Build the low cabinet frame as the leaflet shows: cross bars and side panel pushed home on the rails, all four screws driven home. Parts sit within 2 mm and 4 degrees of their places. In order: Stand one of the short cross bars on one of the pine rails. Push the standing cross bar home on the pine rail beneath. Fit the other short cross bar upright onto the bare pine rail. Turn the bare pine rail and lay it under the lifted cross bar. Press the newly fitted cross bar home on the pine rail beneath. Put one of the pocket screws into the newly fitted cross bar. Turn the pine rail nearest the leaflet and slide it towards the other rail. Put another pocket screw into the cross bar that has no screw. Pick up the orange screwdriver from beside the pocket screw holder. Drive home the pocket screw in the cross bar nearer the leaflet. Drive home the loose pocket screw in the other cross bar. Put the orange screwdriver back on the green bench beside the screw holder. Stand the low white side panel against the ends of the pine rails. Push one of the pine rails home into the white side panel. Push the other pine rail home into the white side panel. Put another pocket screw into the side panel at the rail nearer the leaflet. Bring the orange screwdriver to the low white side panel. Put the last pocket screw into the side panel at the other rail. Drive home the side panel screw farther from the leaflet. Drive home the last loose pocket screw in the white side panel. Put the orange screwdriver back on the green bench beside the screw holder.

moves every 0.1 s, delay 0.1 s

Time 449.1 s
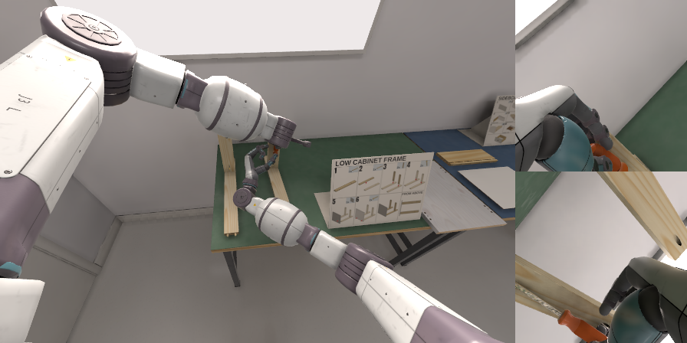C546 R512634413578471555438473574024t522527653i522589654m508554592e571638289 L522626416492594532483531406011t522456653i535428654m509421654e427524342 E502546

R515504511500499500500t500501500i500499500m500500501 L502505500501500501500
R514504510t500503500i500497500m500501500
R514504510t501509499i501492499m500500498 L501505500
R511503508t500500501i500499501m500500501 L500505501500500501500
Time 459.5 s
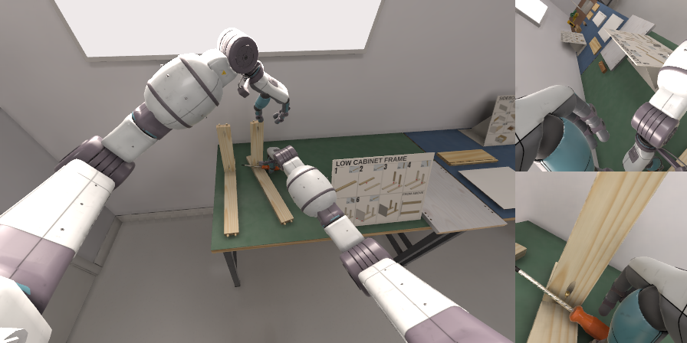C546 R515673430492598519494480598023t521528653i522589655m509554593e575636291 L510586401488595530402494479038t521471653i534413655m509413654e402578330 E502546

hold
hold
hold
hold
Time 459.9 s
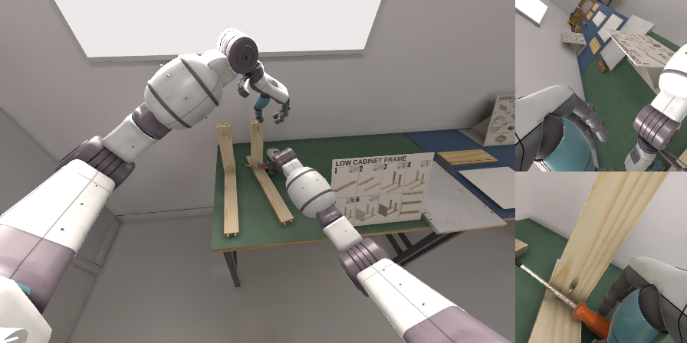C546 R515675430491598520494480598023t521528653i522589655m509554593e574636291 L510586401488595530402494479038t521471653i534413655m509413654e402578330 E502546

hold
hold
R500499500
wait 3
R499500500t500504500i500497500
R498500500t500507500i500493500
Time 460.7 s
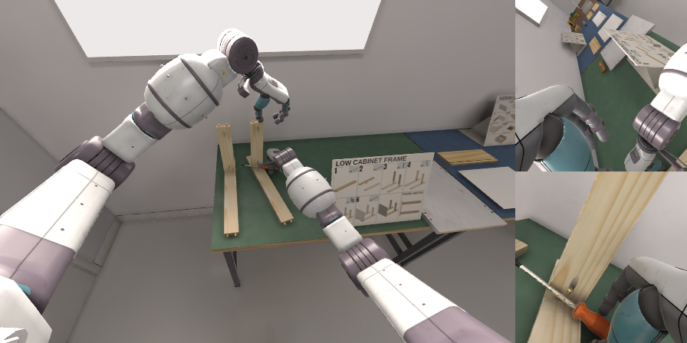C546 R515675430491598520494480598023t521528653i522589655m509554593e574636291 L510586401488595530402494479038t521471653i534413655m509413654e402578330 E502546

Rt500507500
R499500500t500506500i501493500
Rt500505500i501493500
Rt500504500i501493500
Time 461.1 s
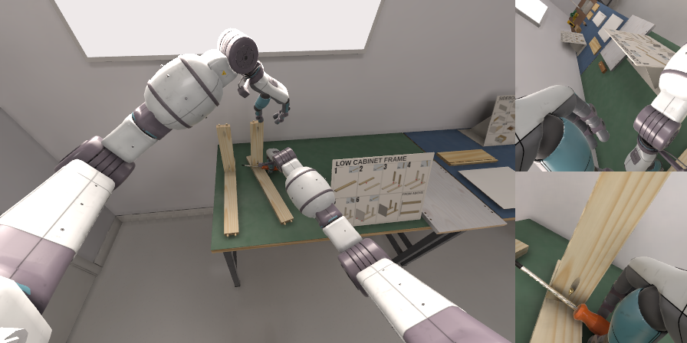C546 R515675430491598520494480598012t521535653i523581655m509554593e574636291 L510586401488595530402494479038t521471653i534413655m509413654e402578330 E502546

Rt500505500i500499500
Rt500505498i501494498
Rt501513496i502485495m500500497
Rt502520493i504476492m500499496
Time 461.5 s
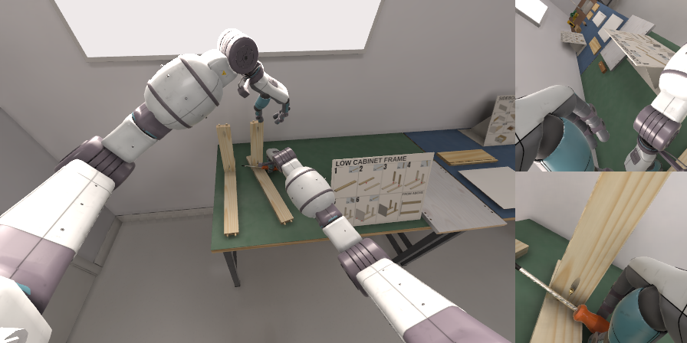C546 R515675430491598520494480598008t521538653i523579655m509554593e574636291 L510586401488595530402494479038t521471653i534413655m509413654e402578330 E502546

Rt502522493i504476492
R500499499t503522493m500500496
R500496498m500500496
R501493497m500500496
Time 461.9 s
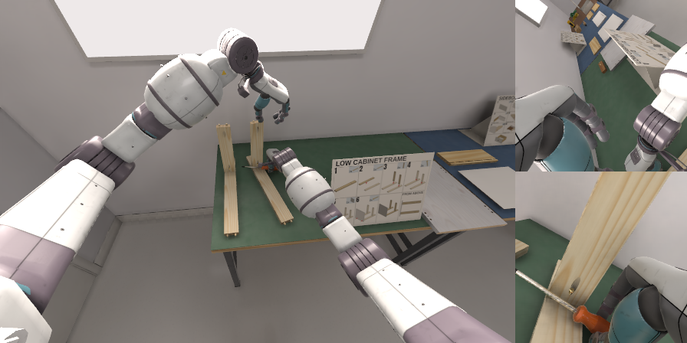C546 R515675430491598520494480598006t521539653i524577655m509554588e574636291 L510586401488595530402494479038t521471653i534413655m509413654e402578330 E502546

R502489495m500500496
R503486493
R504480490m500500496
R505477489
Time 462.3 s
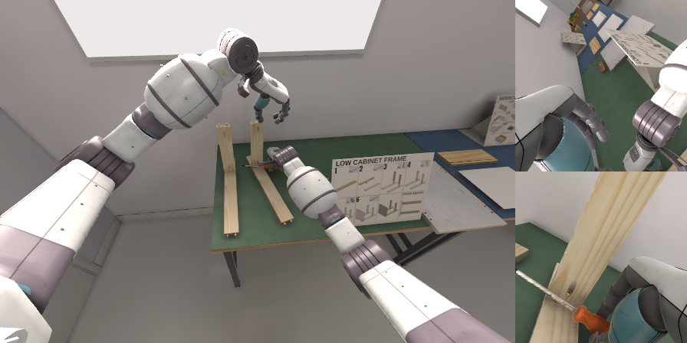C546 R515670428491598520494480598006t521539653i524577655m509554583e575636290 L510586401488595530402494479038t521471653i534413655m509413654e402578330 E502546

R504483492m500501497
hold
hold
Rm500501499
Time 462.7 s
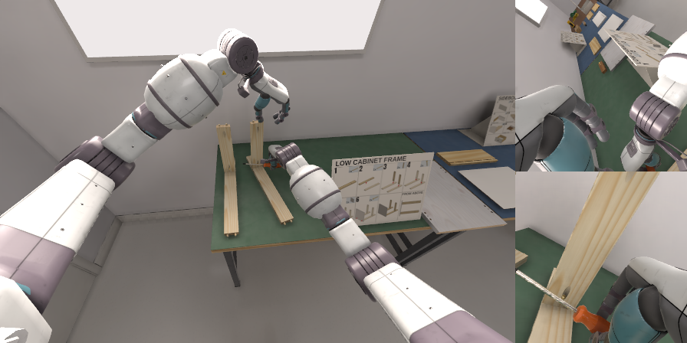C546 R517665425491598520494480598006t521539653i524577655m509555580e578637289 L510586401488595530402494479038t521471653i534413655m509413654e402578330 E502546

hold
R500495496502501498500 Lt500503500i500497500m500497500
R501487489506501494500
R501478483509501488500
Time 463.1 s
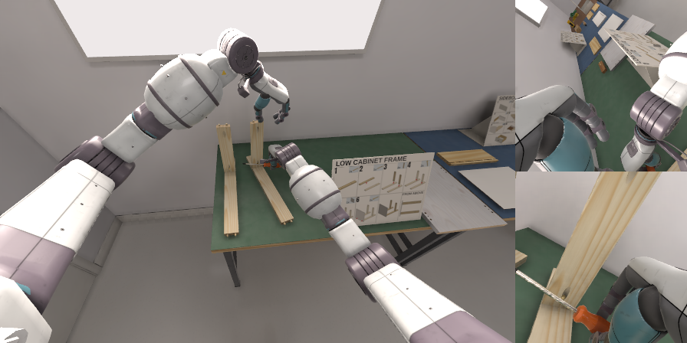C546 R517664424493597522494478597007t521539653i524577655m509556579e578637288 L510586401488595530402494479041t521472653i534411655m509412654e402578330 E502546

R499472481512499482500
R495470482513497478500e509501495
R493473485513496477500e509498498
R492476489513495477500
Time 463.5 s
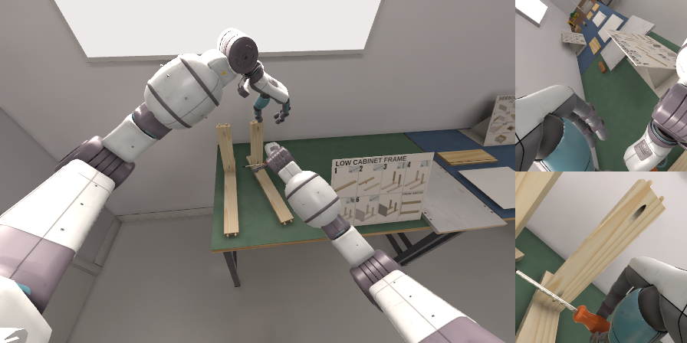C546 R517653417516591538485464592007t521539653i524577655m509556579e581639284 L510586401488595530402494479044t521474653i534410655m509410654e402578330 E502546

R490478492514494477500
R490481493514494478500t505522493
R490483494515495479500
R490484496516495479500
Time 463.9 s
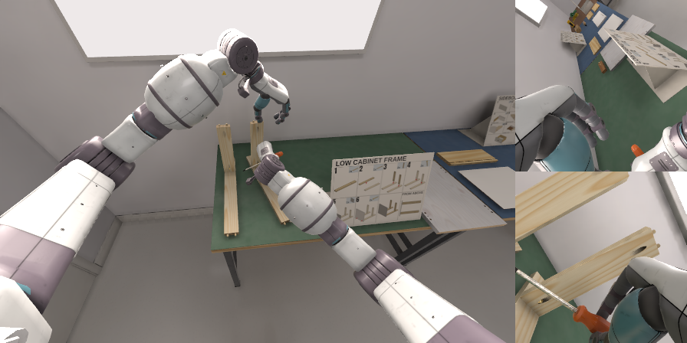C546 R514643415538574556466455583007t521539653i524577655m509556579e583638284 L510586401488595530402494479044t521474653i534410655m509410654e402578330 E502546

R490486496516495479500e505499500
R491488496517496480500e507498500
R491489496517496480500
R492490497517495480500
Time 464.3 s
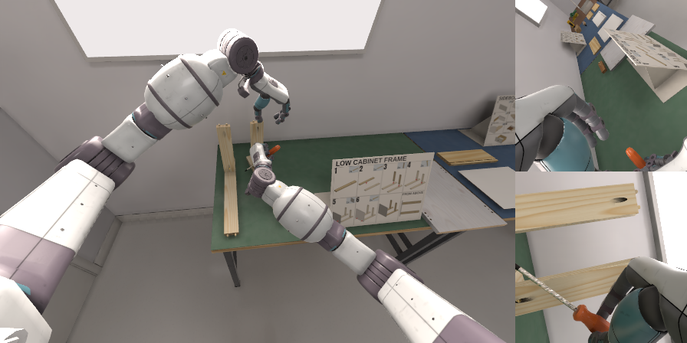C546 R511637414551546573448449569007t522539653i524577655m509556579e585638283 L510586401488595530402494479044t521474653i534410655m509410654e402578330 E502546

R493491498517495480500
R494492498518495481500
R494492498518494481500
R495493498517494480500e515489506 L499504502
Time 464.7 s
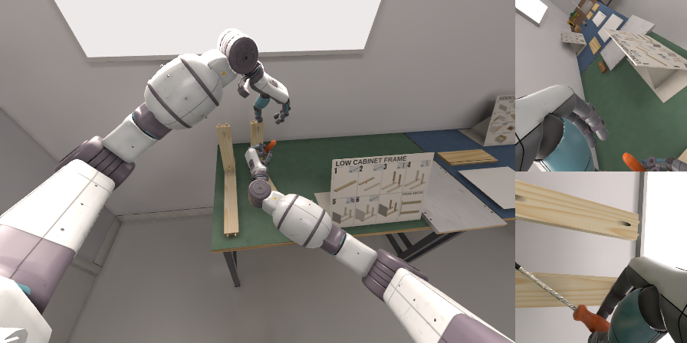C546 R508631413554512583430451553007t522539653i524577655m509556579e588637283 L510586401488595530402494479044t521474653i534410655m509410654e402578330 E502546

R495494499516493480500e517486509 L498512504501499500500
R496494500516492481500e518485510 L497520506
R497495500516491481500e520484510 L497523507500499499500
R497494500515491482500e519482512 L497522507500499499500
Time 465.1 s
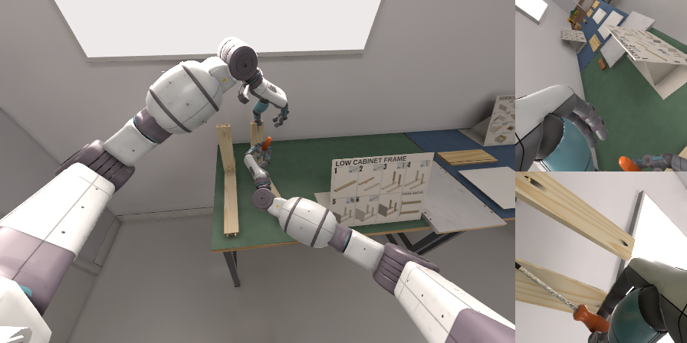C546 R505628412545479587414463535007t522539653i524577655m509556579e594632286 L509592403488594530403494478044t521474653i534410655m509410654e401580329 E502546

R499494501512492486500 L497521506500498499500
R499496501507495491500 L497522506
R500498501503498496500 L497522507
R499499500 L497518505501499500500
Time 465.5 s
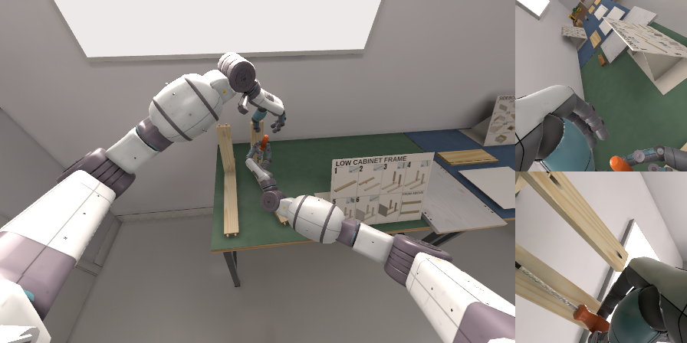C546 R504625412531460586406475522007t522539653i524577655m509556579e600626290 L508600405488595530403496476044t521474653i534410655m509410654e400585327 E502546

hold
hold
L500499500
hold
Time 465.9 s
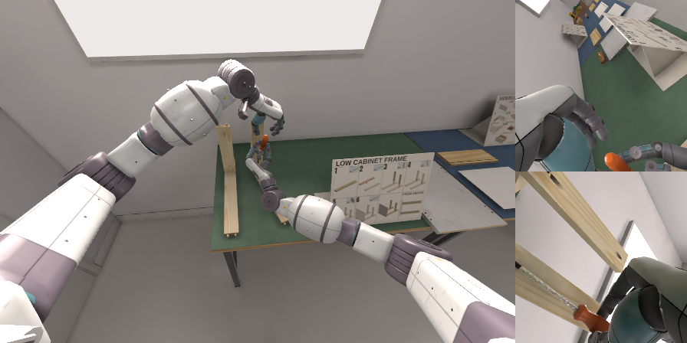C546 R504625412531459586406475522007t522539653i524577655m509556579e601626290 L507603406488594531403496476044t521474653i534410655m509410654e400587326 E502546

hold
hold
L501512504500499502500t500499500i500501500
L502523507499498504500
L501528508499498504500e505504500
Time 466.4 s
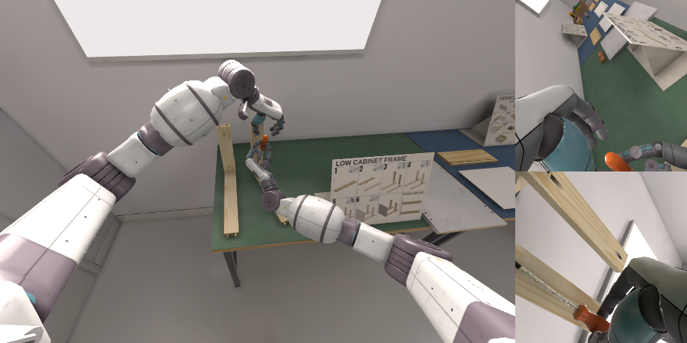C546 R504625412531459586406475522007t522539653i524577655m509556579e601626290 L507605407487594531403495475044t521474653i534410655m509410654e401587326 E502546

L499522507
L497515505
L497512503
hold
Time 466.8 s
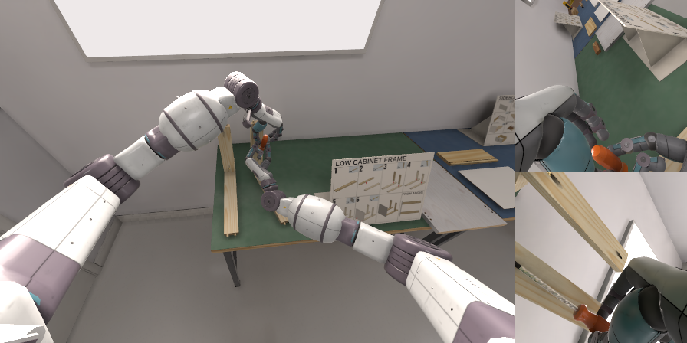C546 R504625412531459586406475522007t522539653i524577655m509556579e600626290 L507614410483594529404491473043t521473653i534411655m509410654e402589326 E502546

hold
L501500500
hold
hold
